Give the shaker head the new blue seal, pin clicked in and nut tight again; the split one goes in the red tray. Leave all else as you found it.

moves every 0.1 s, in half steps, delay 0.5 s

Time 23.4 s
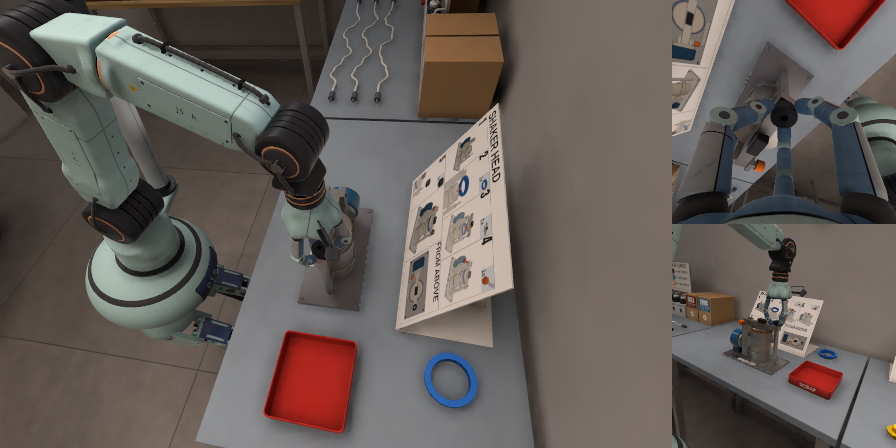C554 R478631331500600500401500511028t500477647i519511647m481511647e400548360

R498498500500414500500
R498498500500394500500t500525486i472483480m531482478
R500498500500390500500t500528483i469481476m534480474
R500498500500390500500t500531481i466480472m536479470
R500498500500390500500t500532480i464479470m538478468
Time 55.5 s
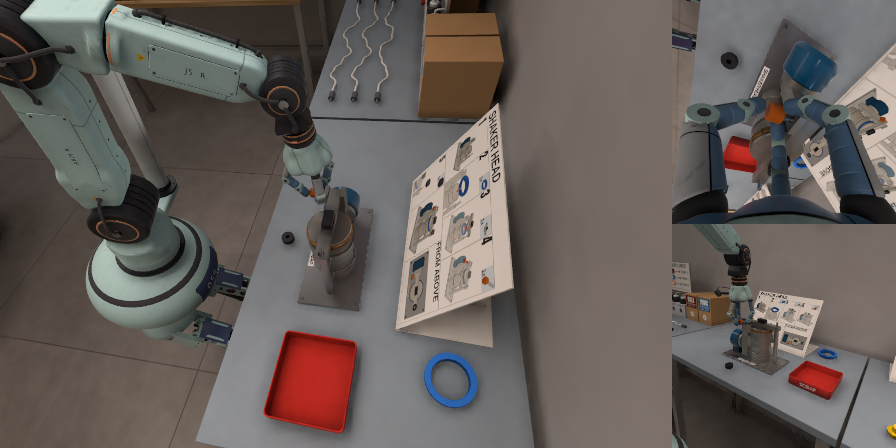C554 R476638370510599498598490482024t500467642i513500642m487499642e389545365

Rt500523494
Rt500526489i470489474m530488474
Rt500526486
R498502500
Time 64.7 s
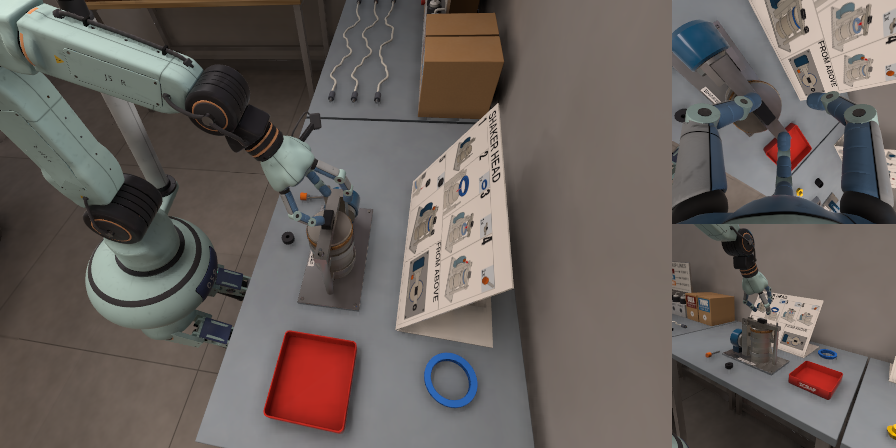C554 R484623349554584490525473407059t500463646i532519646m467519646e369543367

R500512500
hold
R500504500t500499501
hold
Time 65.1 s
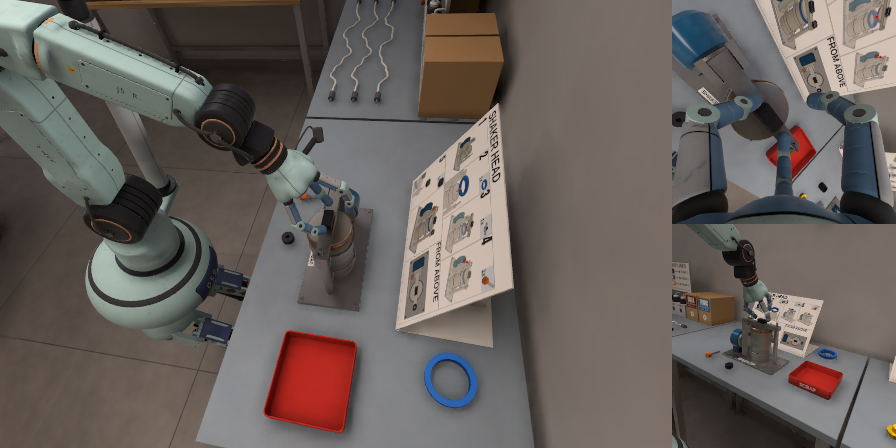C554 R484630349554584490526473407059t500463646i532519646m467519646e371543366

hold
Rt500504500i496497500m504497500
hold
Rt500504500
R500504498t500504500i496498500m504498500
Rt500504500i496498500m504498500
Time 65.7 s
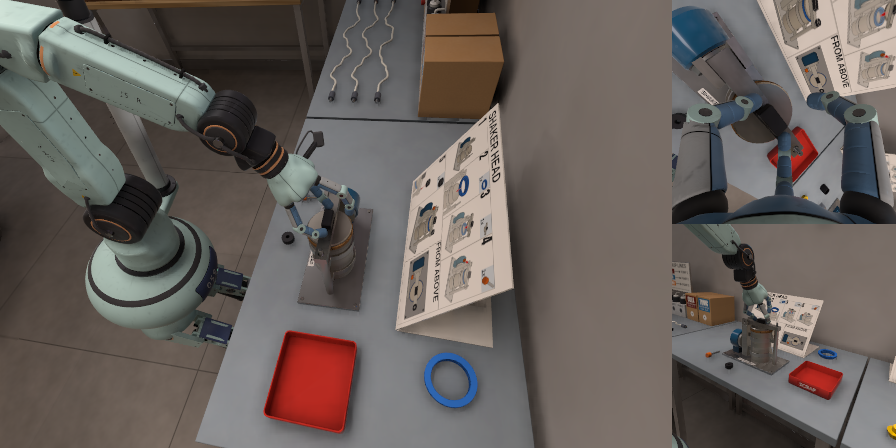C554 R484631349554584490526473407058t500464646i532519646m468519646e372543366

R500502500i496498500m499500500
Rt500499500i496498500
Ri496498500
Ri496498500
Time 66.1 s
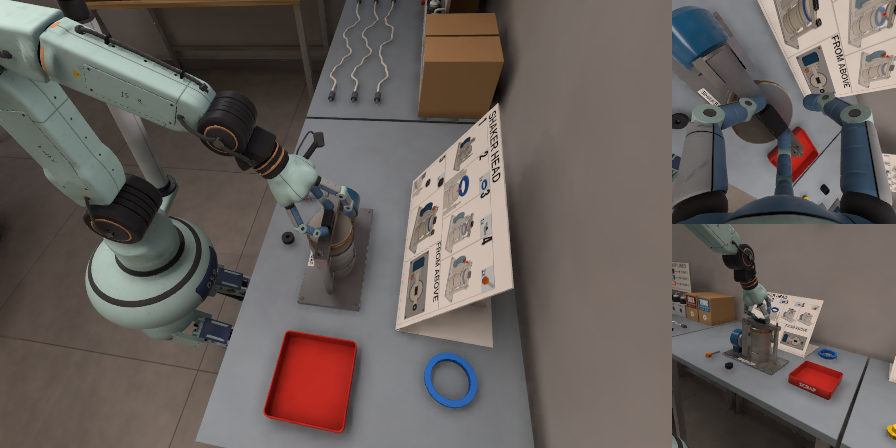C554 R484631349554584490526473407050t500468646i529516646m471517646e372543366

Ri496498500
Ri496497500
Rt500498501i496497500
Ri496497500
Ri496498500
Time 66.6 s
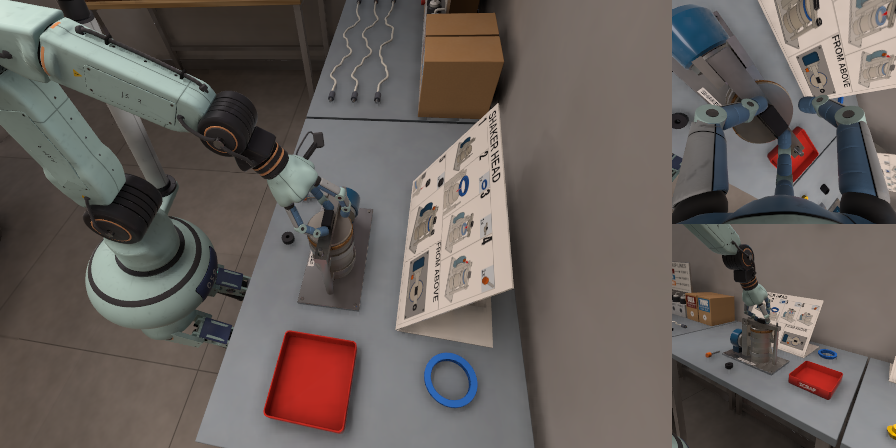C554 R484631349554584490526473407043t500470646i522513646m472517646e372543366

Ri496498500
Ri496498500
Ri496498500
Ri496498500
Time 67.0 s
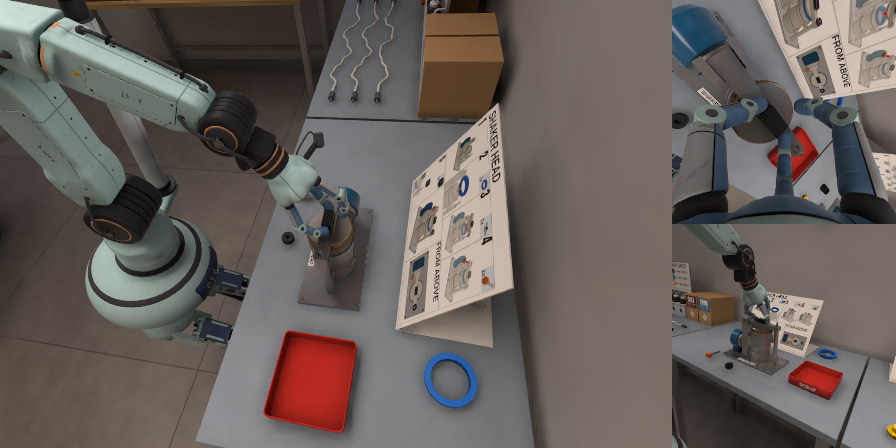C554 R484631349554584490526473407040t500470646i518510647m472517646e372543366

Ri496497500
Ri496497500
Ri495497500
Ri495498500
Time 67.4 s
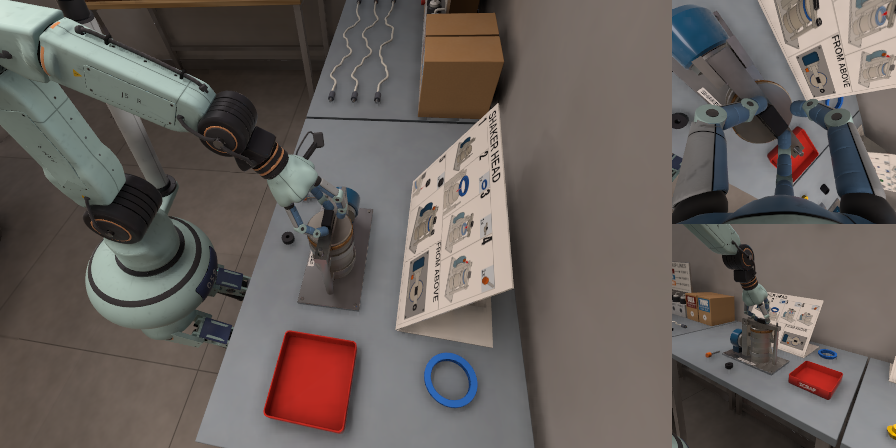C554 R484631349554584490526473407037t500470646i514508647m472517646e372543366

Ri495497500
Rt500505499i493496496m506496499
Rt500518493i479488483m523486490
Rt500530485i469482468m536479478
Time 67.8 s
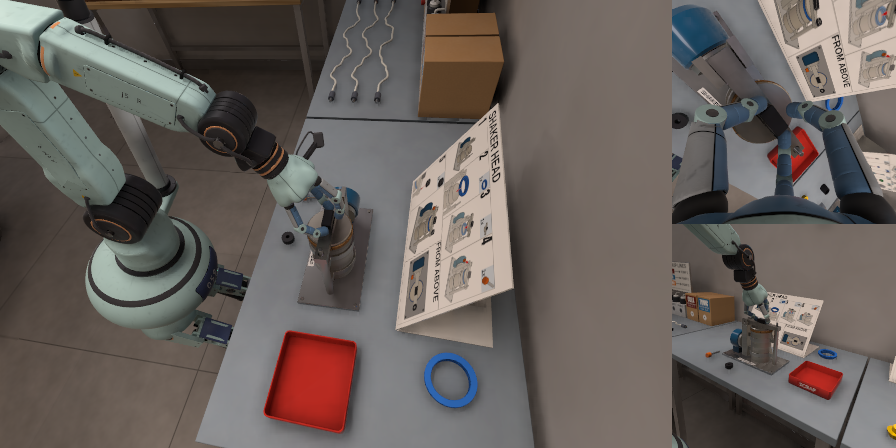C554 R484631349554584490526473407033t500470646i509505647m472517646e372543366

Rt500525489i475486477m531481482
R500500500t500524489i483490486m529481483
R502496500t500527487i481489484m531478480
R502490500t500526487i482490484m530478480
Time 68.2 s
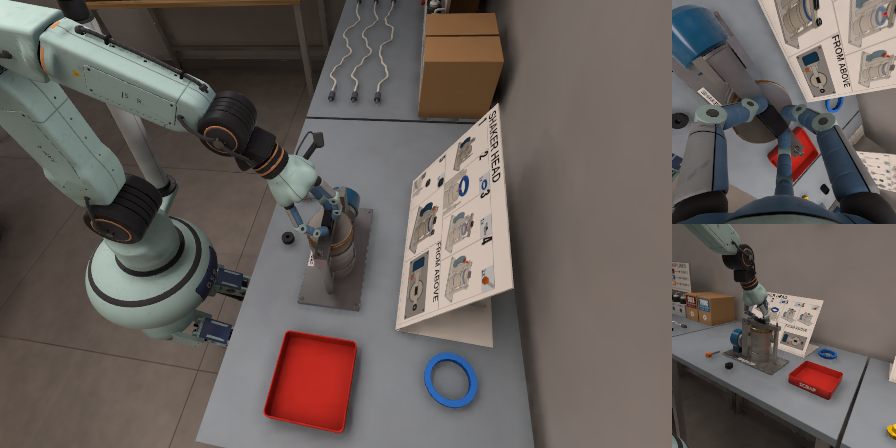C554 R484631349554584490526473407025t500472646i502501644m474516646e372543366

R502482500t500522490i486492489m525480485
R502474500t500524489i485491488m527479483
R502468500t500527486i482490484m530477479
R500464500t500530484i479488480m533475475
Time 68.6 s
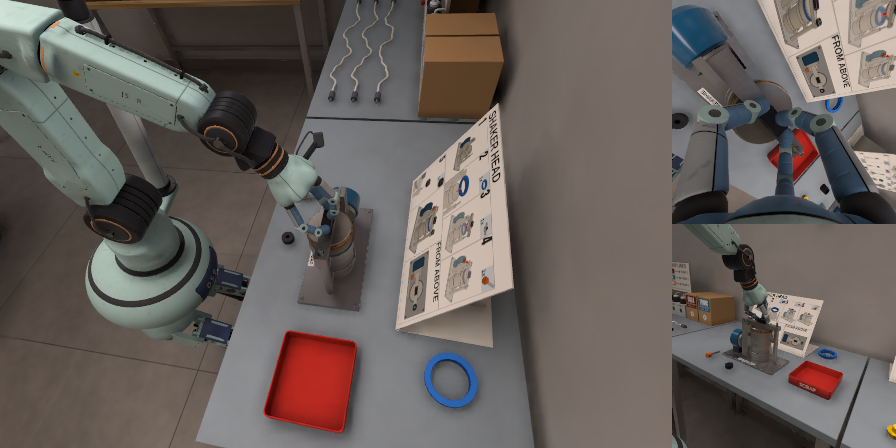C554 R484631349554584490526473407023t500473645i498499641m476516645e372543366

R500466500t500531483i478487479m535474473
R500472500
R500480500m535473473
R500484500
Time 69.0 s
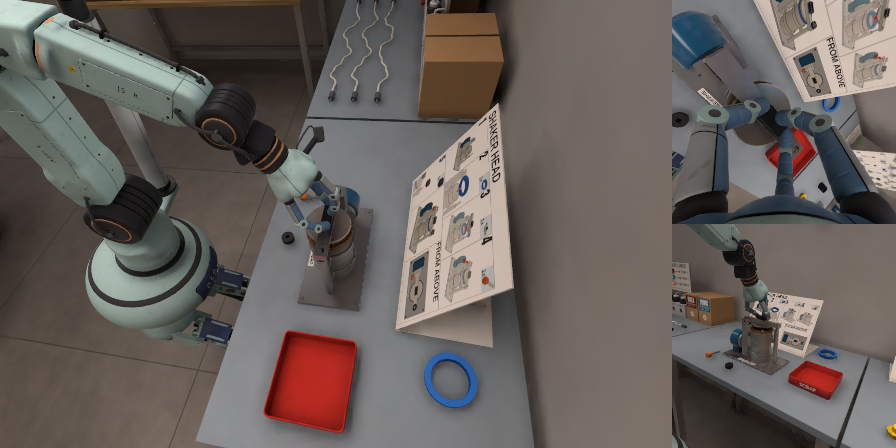C554 R484626349554584490526473407023t500473645i498499641m476516645e371543367

Rt500531482i479488480
R498496498
Ri480489481m534473472
R500498500
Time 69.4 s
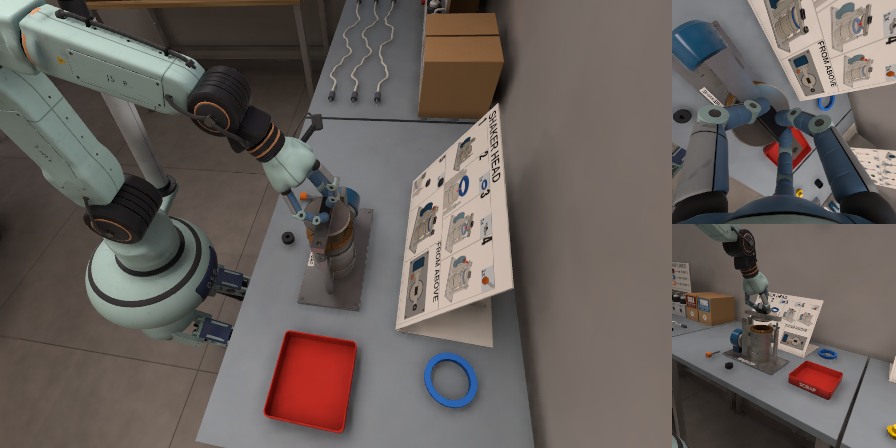C554 R484620349554584490526473407023t500473645i497498641m476516645e369543367

hold
Rt500532482i481489482m534472471
hold
Ri481490483
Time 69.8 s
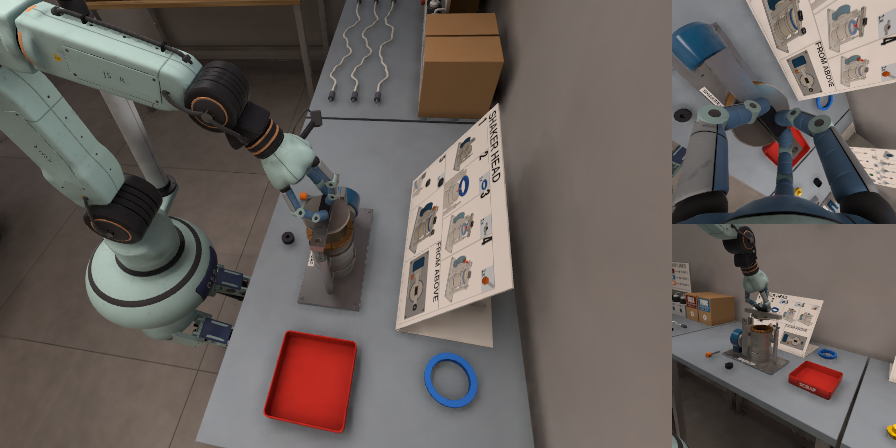C554 R484619349554584490526473407023t500473645i497498641m476516645e368543367

hold
R497494505i482490485m535471471
R494486511
R491478526500498500500
R486472547500496500500t500532481i483491486m535471470
R480474569500494498500
R477482587500492498500t500533481i484491487
R476494600502492498500
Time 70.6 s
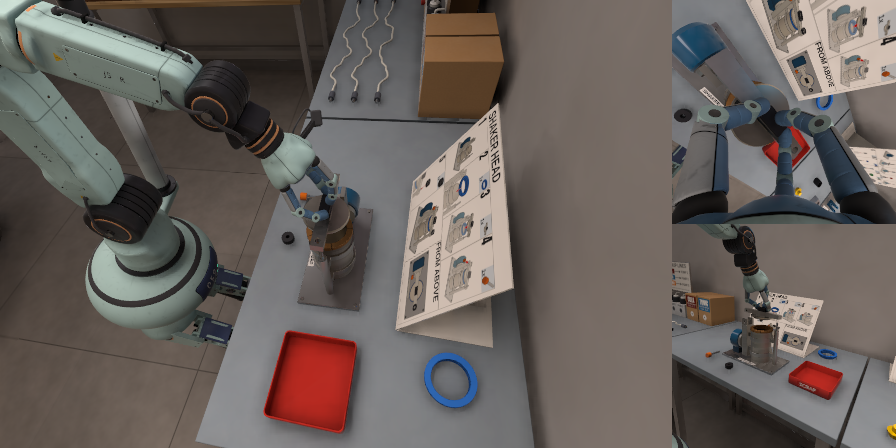C554 R484619349554584490526473407023t500473645i497498641m476516645e367543367

R479510606502492498500i485492487m535470469
R484522604500492498500
R490532603502490498500t500533480i486492489
R498540600502490498500
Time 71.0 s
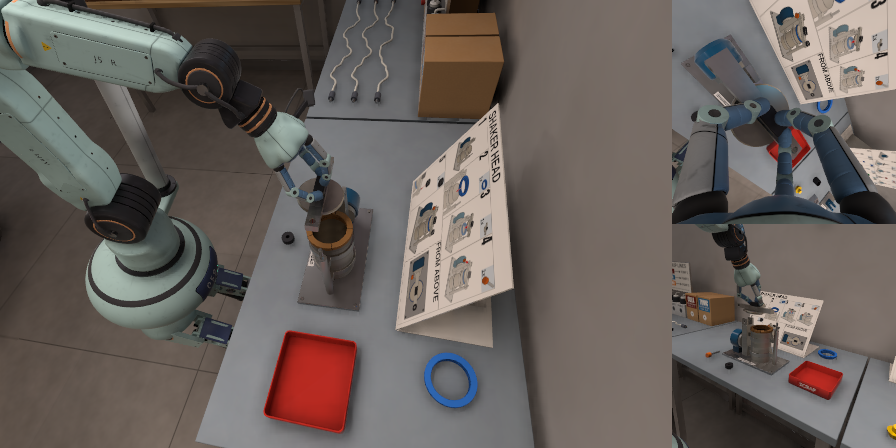C554 R481614361555583491528472408024t500473645i497498642m476516645e361544362

R502550599502492500500
R509558594502492500500i487493490
R516562587502492498500
R523566579500492498500i488494491
